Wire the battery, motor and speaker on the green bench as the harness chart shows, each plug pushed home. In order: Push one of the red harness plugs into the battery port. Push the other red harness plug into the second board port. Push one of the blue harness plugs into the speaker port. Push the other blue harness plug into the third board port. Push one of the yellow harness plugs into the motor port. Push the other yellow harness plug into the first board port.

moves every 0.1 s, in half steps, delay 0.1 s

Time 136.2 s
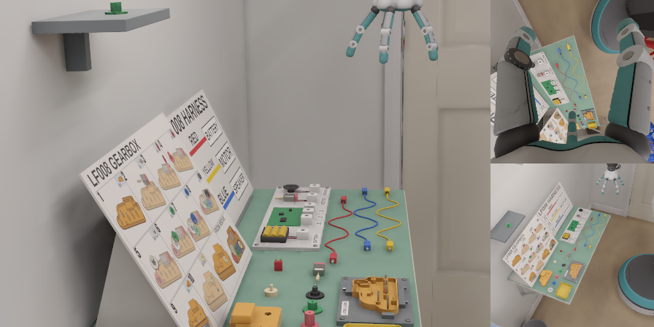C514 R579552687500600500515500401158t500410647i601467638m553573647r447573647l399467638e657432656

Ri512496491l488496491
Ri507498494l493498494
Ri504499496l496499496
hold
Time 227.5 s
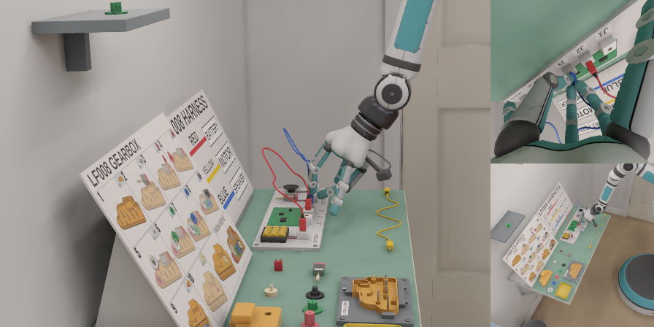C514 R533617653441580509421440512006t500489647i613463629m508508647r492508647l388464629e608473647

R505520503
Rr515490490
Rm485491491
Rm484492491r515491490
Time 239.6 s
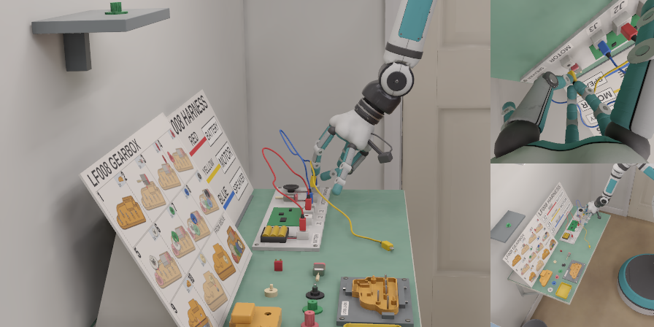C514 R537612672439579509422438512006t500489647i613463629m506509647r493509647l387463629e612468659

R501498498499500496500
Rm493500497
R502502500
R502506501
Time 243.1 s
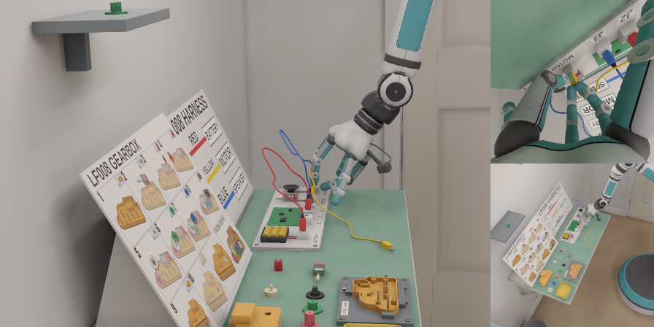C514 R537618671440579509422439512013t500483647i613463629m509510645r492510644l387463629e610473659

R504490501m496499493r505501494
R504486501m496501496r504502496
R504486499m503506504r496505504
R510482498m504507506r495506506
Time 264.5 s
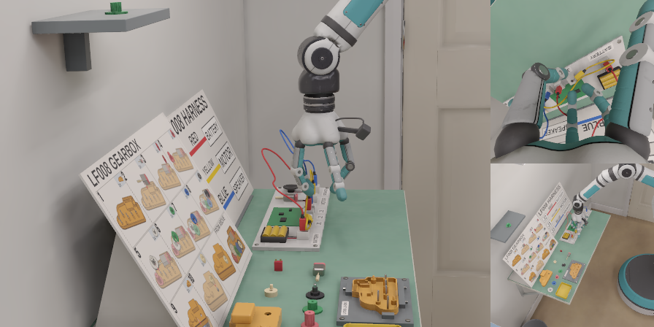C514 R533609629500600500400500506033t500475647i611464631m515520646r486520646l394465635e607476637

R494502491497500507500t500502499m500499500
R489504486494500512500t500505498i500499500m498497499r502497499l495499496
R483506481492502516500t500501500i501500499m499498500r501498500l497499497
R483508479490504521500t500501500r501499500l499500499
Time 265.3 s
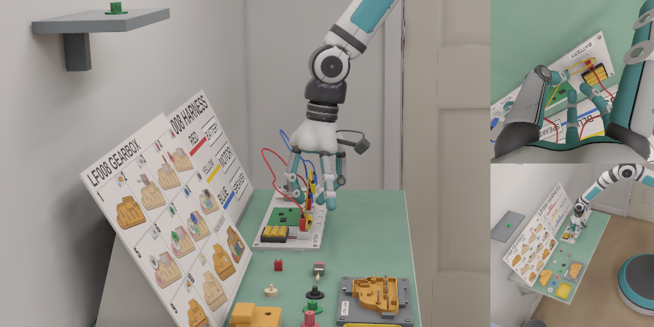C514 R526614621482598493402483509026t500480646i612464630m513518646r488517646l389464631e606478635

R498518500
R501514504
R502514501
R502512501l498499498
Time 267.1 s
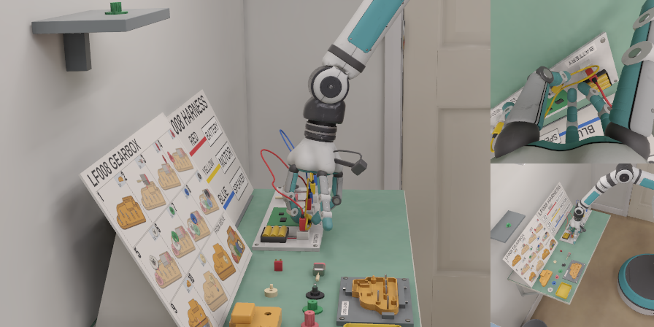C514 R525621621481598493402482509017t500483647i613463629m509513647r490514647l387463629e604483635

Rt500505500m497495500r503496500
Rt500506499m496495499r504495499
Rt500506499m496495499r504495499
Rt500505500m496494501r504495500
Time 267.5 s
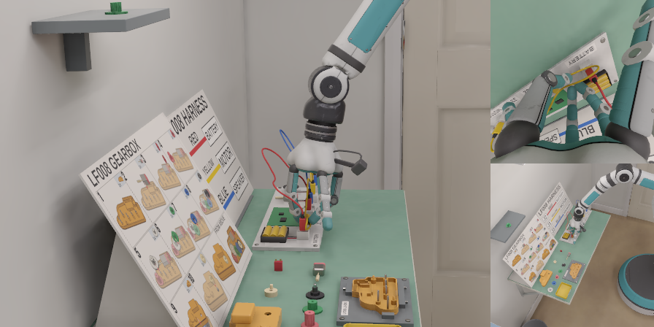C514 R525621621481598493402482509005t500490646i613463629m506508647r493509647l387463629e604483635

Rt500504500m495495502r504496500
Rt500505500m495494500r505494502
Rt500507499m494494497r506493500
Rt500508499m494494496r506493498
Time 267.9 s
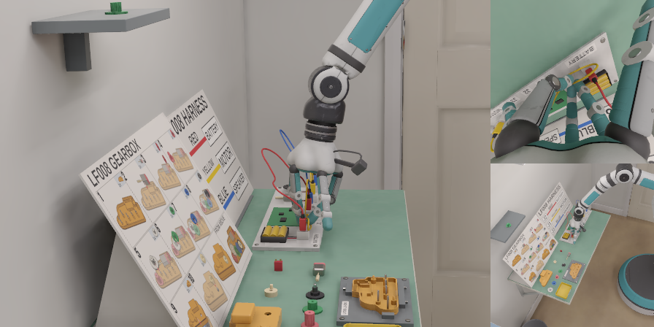C514 R525621621481598493402482509001t500491648i613463629m506506651r494507651l387463629e604483635

Rm495496497r505495497
Rt500509494i498501502m493493495r508492495l502501502
Rt500510493i495502505m492492494r509491494l506502505
Ri493503506l507502506
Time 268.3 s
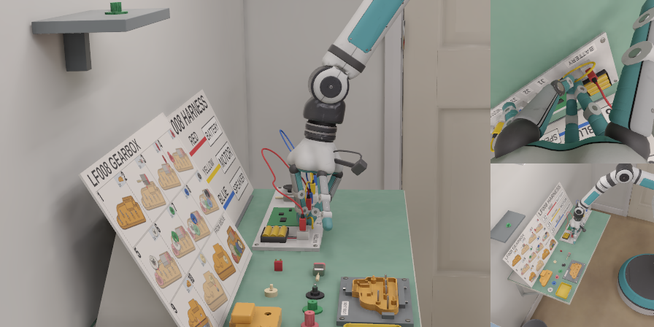C514 R525621621481598493402482509000t500492649i612463630m505504650r494506651l388463630e604483635

Ri493502506r508492495l506502505
Ri494502505l506502505
Ri494502504l506502505
Ri497501502l506502504
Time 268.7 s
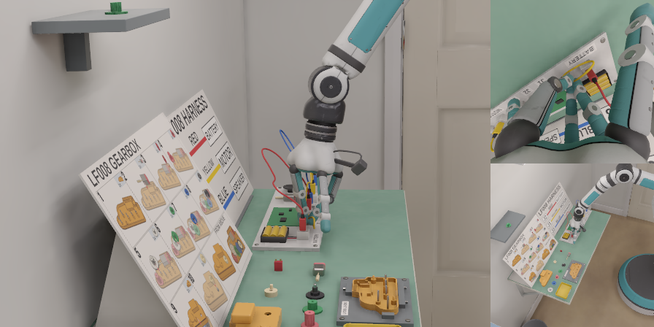C514 R525621621481598493402482509000t500491649i604466637m505502650r495504650l396466636e604483635

Rl504501502
Ri496501502l501501501
R504494501l503501502
R506490501i495502503l504502502
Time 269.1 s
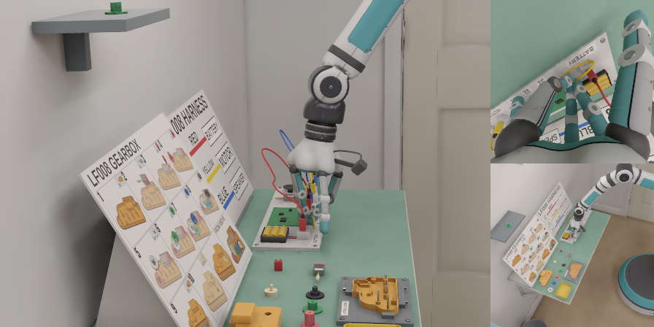C514 R525621621481598493402482509000t500491649i598468640m505502650r495504650l400467639e604483635

R512482499i495502503l501500500
R518472500l501500500
R525464500l503501502
R527460500
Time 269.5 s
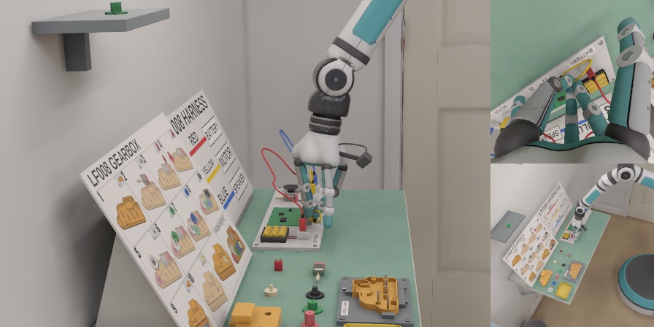C514 R529615621481598493402482509000t500491649i594470643m505502650r495504650l404469642e607477634

R527460502500498500500
R528462504501492498500
R527466508503486497500
R527466512503482497500
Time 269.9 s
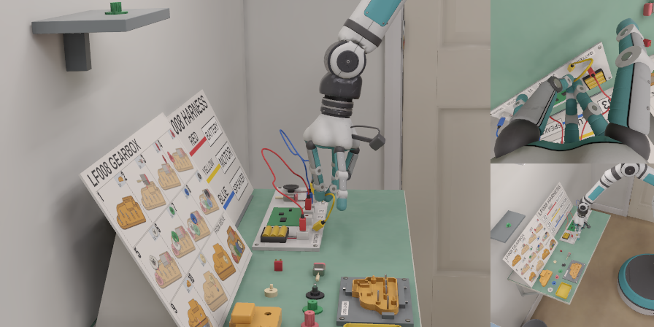C514 R534608621482598493402483504000t500491649i594470643m505502650r495504650l406470643e611469635

R528468514505480497500
R528470514505480497500
R527472512505480497500
R529472512505480495500
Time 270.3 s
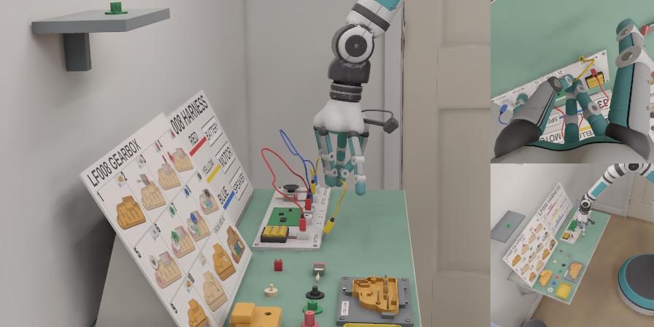C514 R541601624486599494402485486000t500491649i594470643m505502650r495504650l406470643e615462636

R531474511505480495500
R533476509505480495500
R534478504505482495500
R533480501503484497500
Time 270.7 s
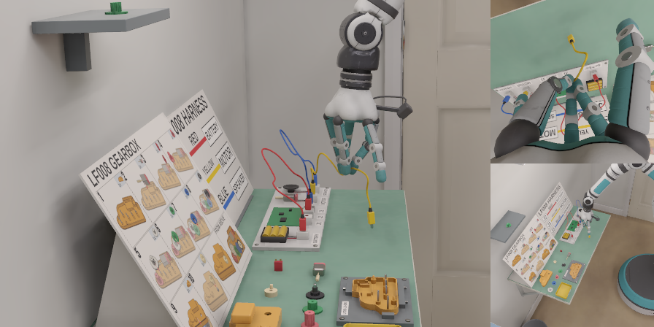C514 R547597625490599496404489474000t500491649i594470643m505502650r495504650l406470643e620457636

R529488499501486498500
R520492499501492498500
R511494502501496498500
R504496501
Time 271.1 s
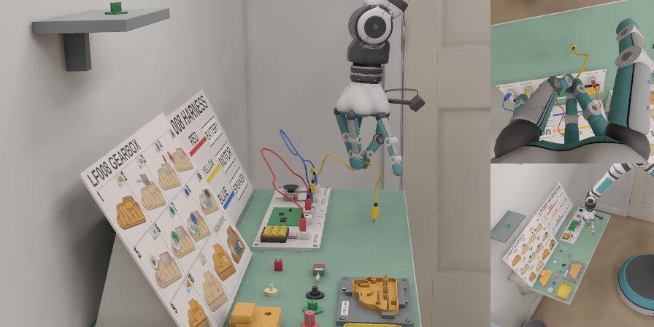C514 R551595625492600497406491467000t500491649i594470643m505502650r495504650l406470643e622455636

hold
hold
hold
hold
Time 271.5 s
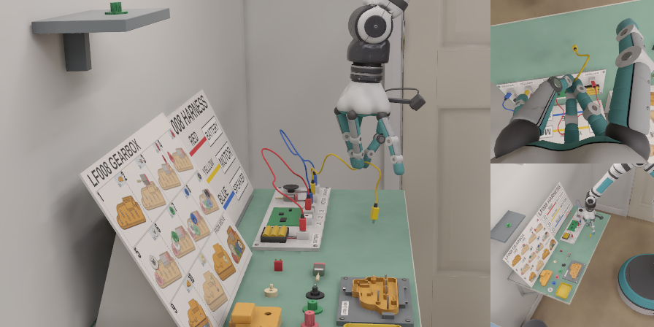C514 R551595625492600497406491467000t500491649i594470643m505502650r495504650l406470643e622455636

hold
hold
hold
R501500498
R503502493
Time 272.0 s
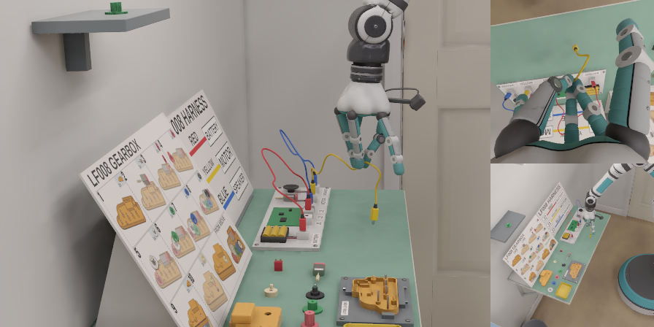C514 R551595625492600497406491467000t500491649i594470643m505502650r495504650l406470643e622455636

R503504485
R503506477
R504510472500502500500
R505512470
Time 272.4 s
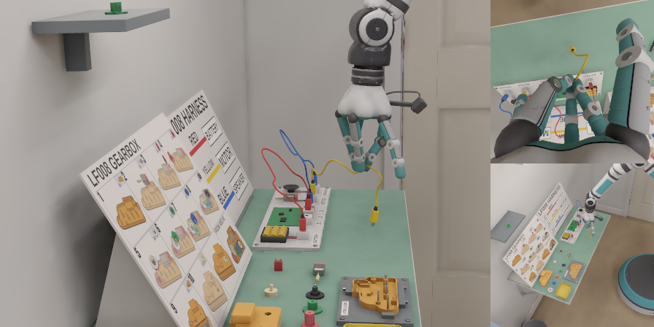C514 R551597621492600497406491467000t500491649i594470643m505502650r495504650l406470643e621456633

R505514470
R504516474
R503522485498502500500
R503528493
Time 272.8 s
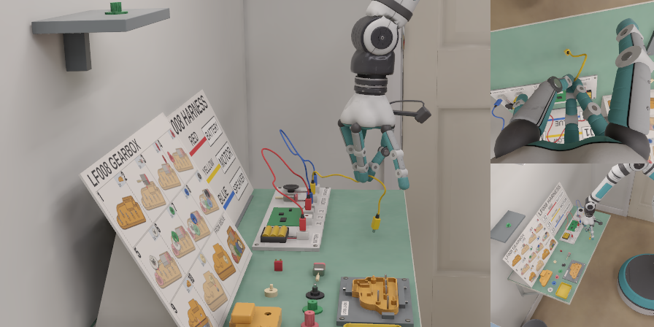C514 R552601614492600497406491468000t500491649i594470643m505502650r495504650l406470643e619459630

R502528508
R499522521
R499516531500502500500
R498512535
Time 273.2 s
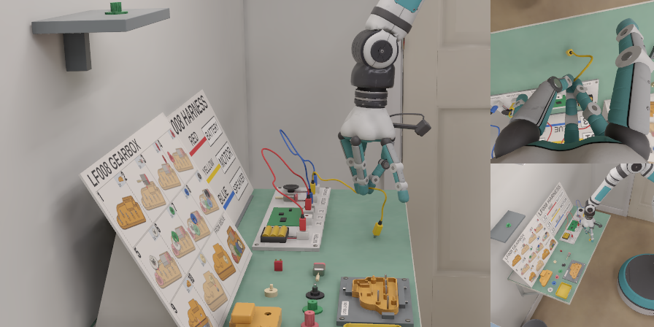C514 R552606617492600496405491469000t500491649i594470643m505502650r495504650l406470643e616462631

R498510535
R498510535
R498512533500502500500
R499514533
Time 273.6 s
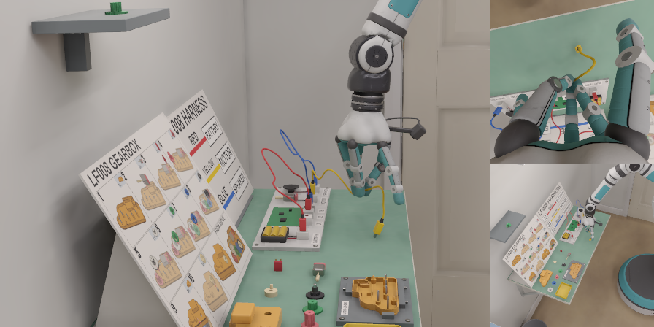C514 R551609624492600497405491469000t500491649i594470643m505502650r495504650l406470643e615464635

R499516531
R499518531
R499520529
R498522527500502500500
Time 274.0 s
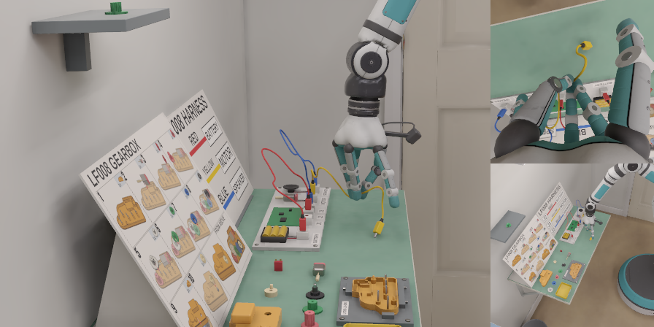C514 R550613631492600497405491470000t500491649i594470643m505502650r495504650l406470643e612466638

R496522526
R496524526500502502500
R498522525
R499518523
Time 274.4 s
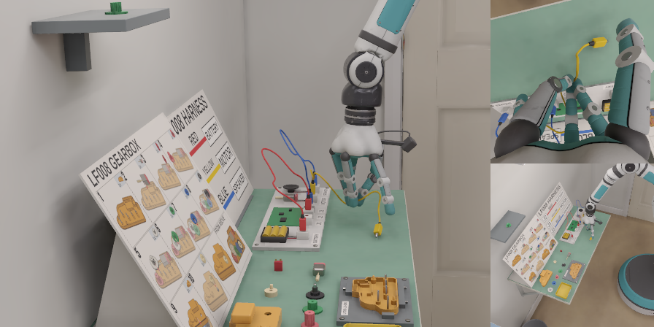C514 R549619636492600497405491471000t500491649i594470643m505502650r495504650l406470643e610470641

R500512516500500500500
R500508510
hold
R500500502
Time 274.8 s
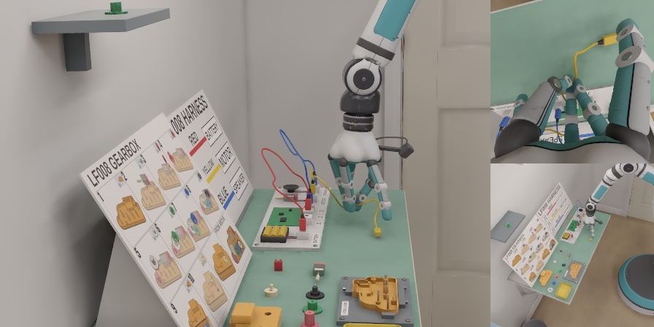C514 R549621638492600497405491471000t500491649i594470643m505502650r495504650l406470643e609472642

hold
hold
R502500501m492494496l500500499
R502502501t500506496i505498497m495499498r504498498l495498497
R502498501t500495497i513496492m502508499r498507498l488496492
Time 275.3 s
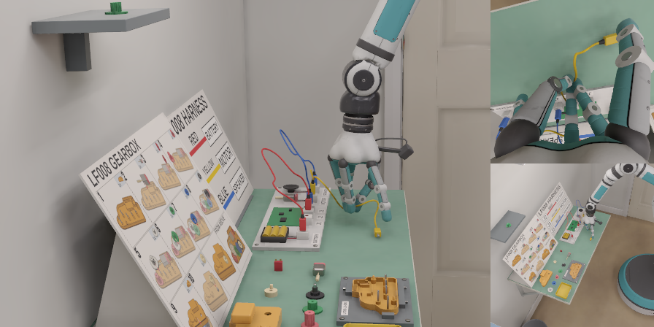C514 R549621638492600497405491471000t500490649i596469642m506502650r495503650l404469642e609472642

R500490502t500486499i518494487m507514498r493513498l483494488
R500478502t500488498i514495489m507516497r492515498l488496491
R502470501t500491499i506498494m507514498r491515499l490497492
R502466501t500498499i503499497m504507499r496506498
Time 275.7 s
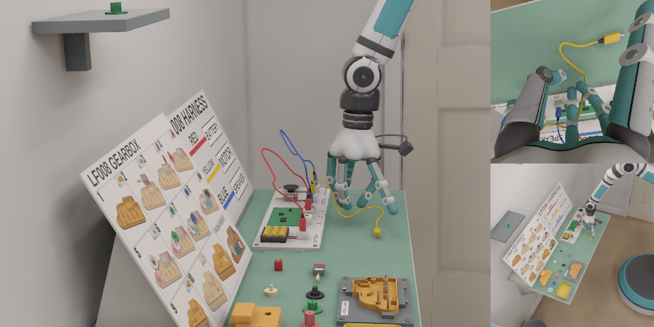C514 R549617638491600497405491471028t500478647i610464632m512517647r487518648l389464631e610470642

R502466501i502499498r499502499
R500472502
R500480500
hold
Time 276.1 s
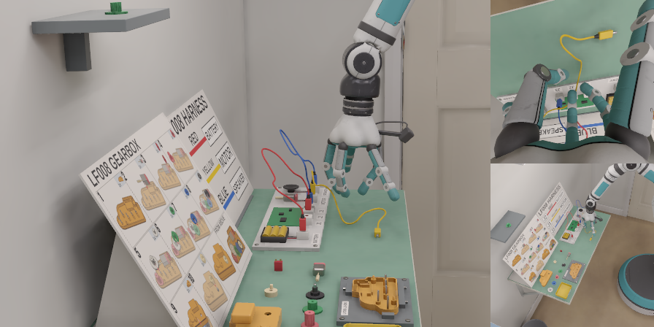C514 R549612638492600497405491471029t500478647i612463629m513518646r487518647l387463629e612466642

hold
R502498501
hold
R502498501500502500500t500502500m499499500r501498500
R505496497498506499500t500502499r501498499
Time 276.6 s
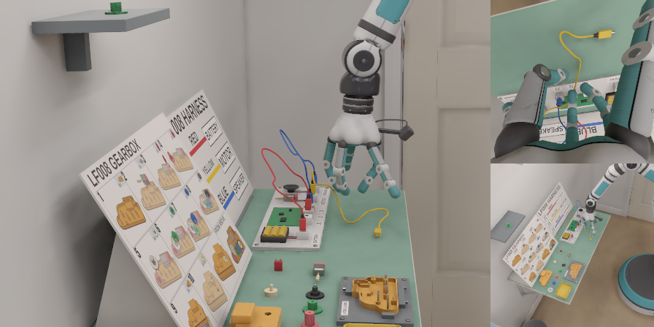C514 R549612638492600497405491472029t500478647i613463629m513518646r487518647l387463629e613466642

R510494489495512497500t500505498i498501502m497496498r503496498l503501502
R513494485491530496500t500499500i500501500m501500500r501500500l501500500
R516494482484548492500t500502499i499501501m499498499r502498499l501500500
R516494482479560489500t500504498i497501503m498497498r503496498l504501504
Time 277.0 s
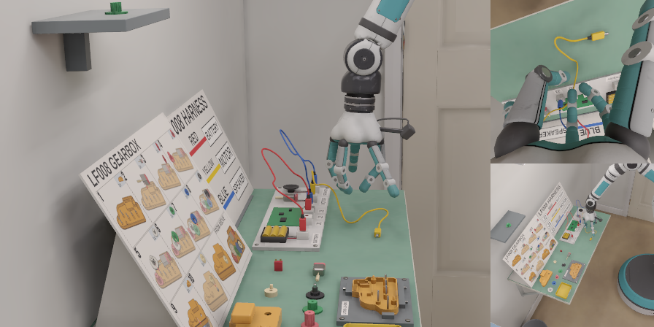C514 R551611635494599492400494493024t500480646i612464630m512516646r489516646l389464630e613465642

R515494484476566487500i494502505l505502504
R515494486476566485500l506502505
R513494487476566483500i494502505m499499500l506502505
R513494487476566483500t500495503i506498495m503504503r497503503l494498495
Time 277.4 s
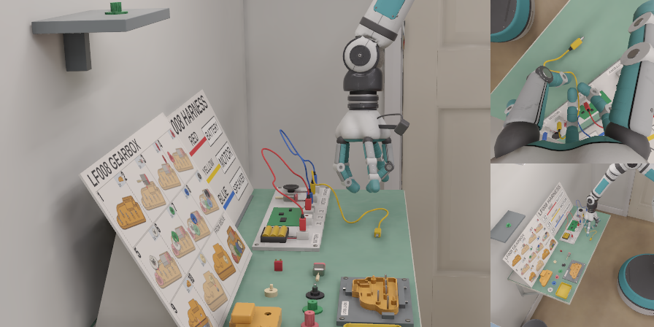C514 R554610631497598479407505535015t500485643i606466635m510513644r491512644l394466635e613465645

R513496487475566481500t500498501i505498495m501502501r499501501l494498496
R513496487475566479500t500496503i506498494m502503502r497504502l493498494
R513498487475566479500i503499497
R513502487476564477500
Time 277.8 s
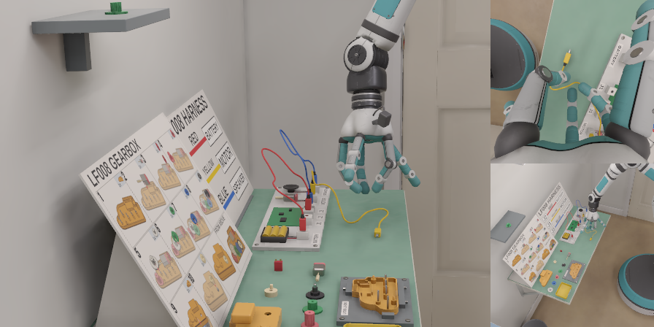C514 R557609627496592461442529576023t500481646i611464630m512516646r489515646l389464631e613465649

R513504487476562475500l498499498
R515508486473562473500
R514512489473562473500
R510518491476558475500l499500499
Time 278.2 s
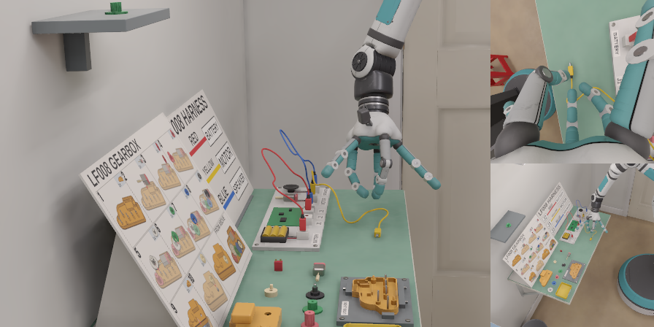C514 R559611624493586449482549585024t500480647i613463629m512516646r488516646l387463629e612468652

R509522494480550476500
R505522497486532485500
R504520499492516494500
R502510501
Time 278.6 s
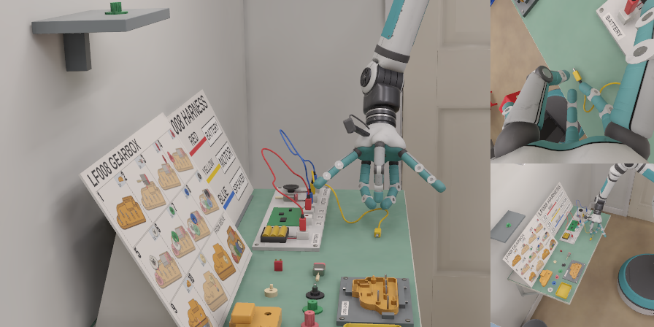C514 R560615623488580442516560579024t500480647i613463629m512516646r488516646l387463629e609473654

hold
R502498500
hold
R502500500
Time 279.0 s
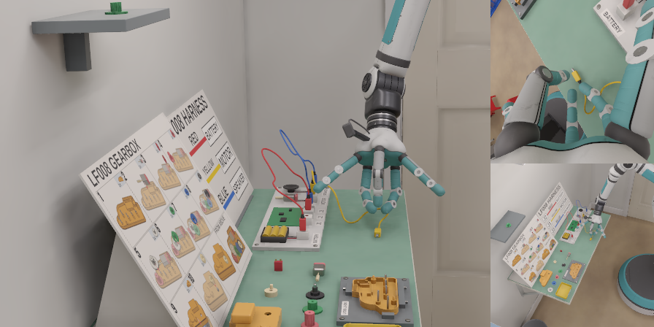C514 R560616622487580441517560578024t500480647i613463629m512516646r488516646l387463629e609473654

R500510502498500500500
R500522502496498501500
R500528500494498501500
R500530500494500501500
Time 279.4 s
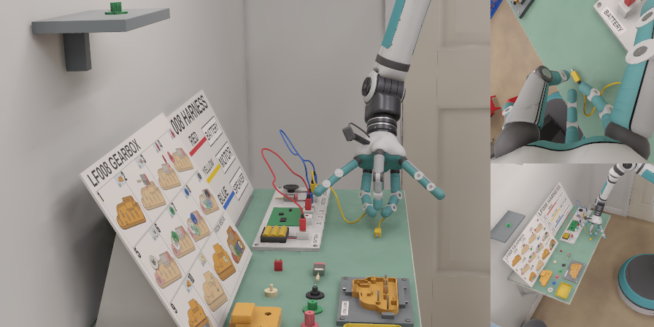C514 R560620622487579440516562577024t500480647i613463629m512516646r488516646l387463629e607477655

R502526500496500501500
R502518500
R502512500
R500508502t500502500m499499500r501499500
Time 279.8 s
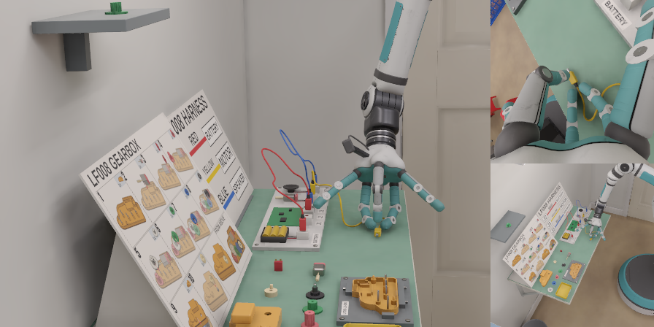C514 R560625622487577438516563576024t500480647i613463629m512516646r488516646l387463629e605482656

R502506501t500506500m497496500r503496500
hold
R502504500t500506500m497498501r503498501
Rt500504500m497497501r503497501
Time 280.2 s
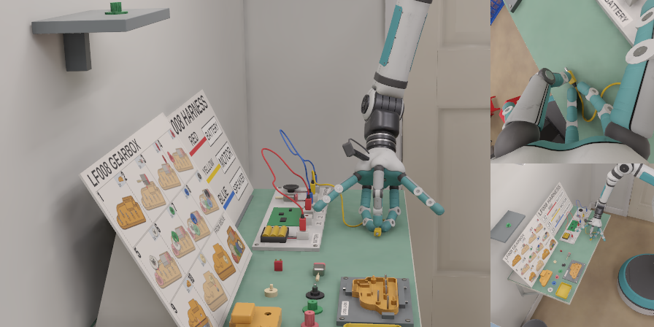C514 R560626622487577438516563576014t500485647i613463629m510512646r491512646l387463629e605483656

R502502500t500502500m499499501r501499501
R502502500t500505498i499500501m498499499r502498499l501500501
Rt500501499i501500500m498500500r501500500l501500500
Rr502500501
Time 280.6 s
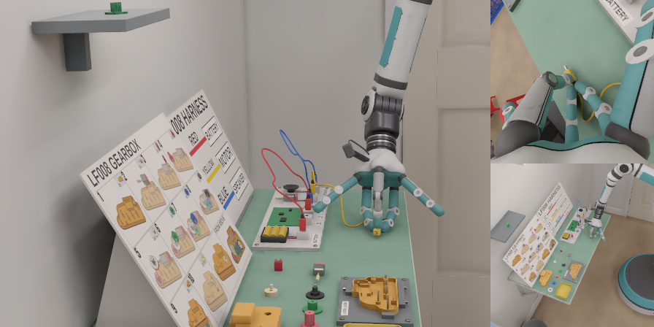C514 R560627622487577438516563576006t500490646i613463629m508508646r492508646l388463630e604483656

Rt500499501r502501501l499500499
Rm498501501l496499496
R502496500l496499496
R502490500r502502500
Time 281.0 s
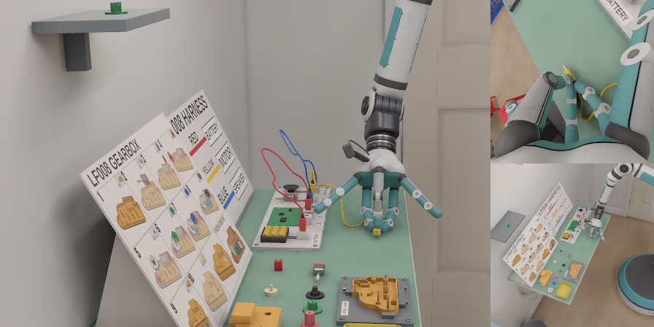C514 R560626622487577438516563576006t500489647i612464630m507508647r493508647l389464631e604483656

R500482500m498501500l497499497
R500476500r501500500l498499498
R502476501m499500500r500500499
R502480501m500500499l497499497
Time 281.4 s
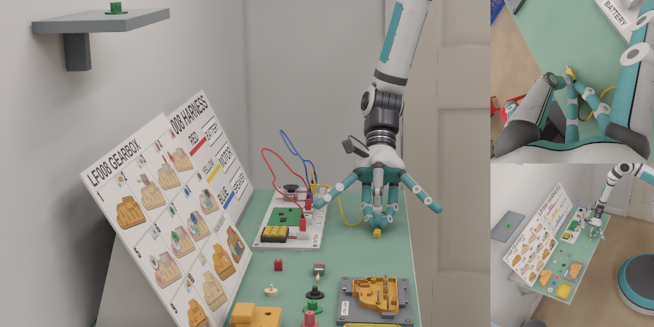C514 R559623622487577438516563576007t500489647i612464630m507509647r493510647l389464631e606479656

R502488501
hold
hold
hold
R502494500t500496499m501502500r499502500
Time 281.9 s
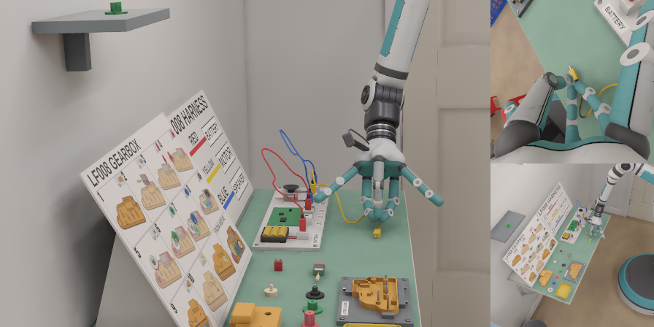C514 R560621622487577438516563576007t500489647i612464630m507510647r493509646l389464631e606478656

R502488500t500493499m503505500r497505500
R500484500t500492500m504506500r496507500
R502484501
R502488501
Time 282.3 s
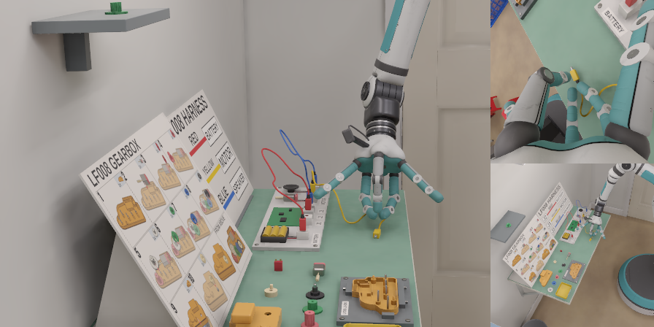C514 R560619622487577438516563576020t500481647i612464630m511514646r490515646l389464631e607476656

R502490501
Rt500499500
R502496500
hold
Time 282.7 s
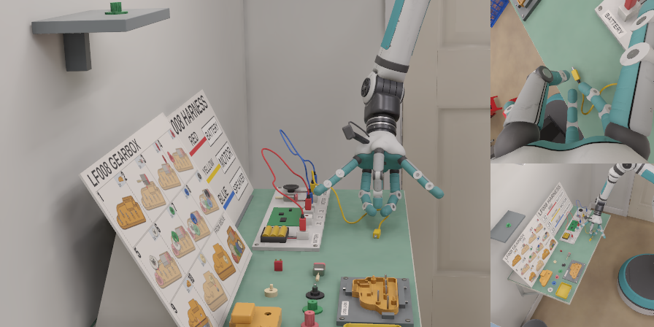C514 R560617622487577438516563576024t500480647i612464630m512516647r489516646l389464630e608475656

hold
R501508498500504500500
R501518496500508500500
R501524496500512500500
R501526496500512500500
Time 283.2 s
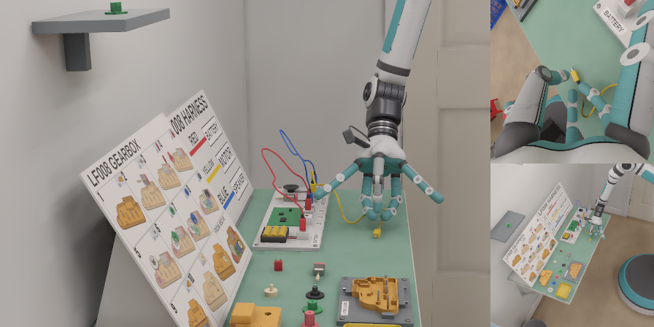C514 R559622621483577439521563575024t500480647i612464630m512516647r489516646l389464630e607477655

R501524498
R500518500
R500512500
R502508501t500502500m499499500r500499500l499500499
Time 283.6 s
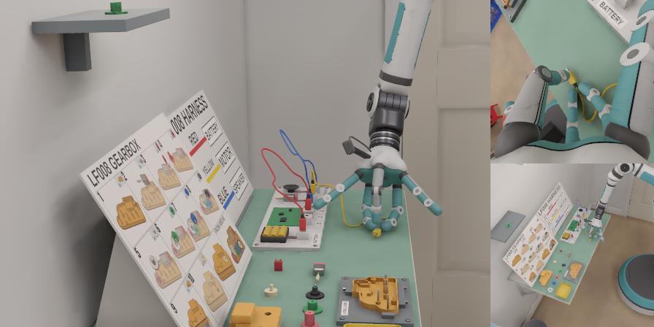C514 R559625621483577439522563574023t500480647i612464630m511516647r489516646l389464630e605481655

R502504501t500505500m497496500r502497500
R502504500t500505500r502497501
R502504500t500505500m497497501r502498501l498499498
Rt500505500m497497500r502498501
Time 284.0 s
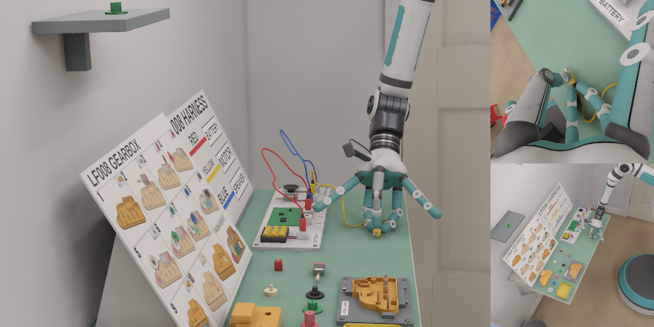C514 R559626621482577439522563574013t500485647i612464630m509511646r491511646l390464631e605482655

R502502500r503498501
R502502500t500504498i500500499m498498499r502499499l499500499
Rt500507496i497501502m496496497r504496497l503501502
Rt500501500i502499498m499501501r501500501l499500499
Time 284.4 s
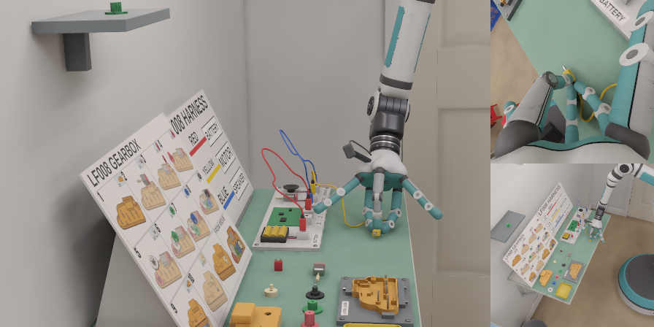C514 R559627621482577439522563574003t500492645i608465634m507507645r493508645l391465633e605482655

Rm499501501r500502501
Rt500501500i504498496m498499499r502500500l496499497
R502496500t500504498i498500502m496497498r503498498l501500501
R502490500t500503498i495502505m497497498l504501503
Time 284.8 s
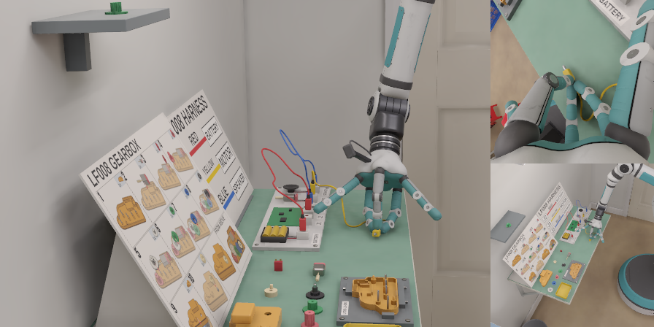C514 R559626621482577439522563574002t500492645i610464632m506507646r493508646l390464632e605482655

R500482502m498499499r502499499
R500476502t500496502i504499496m501503501r500502501l496499496
R502476501m501503501
Ri507497493
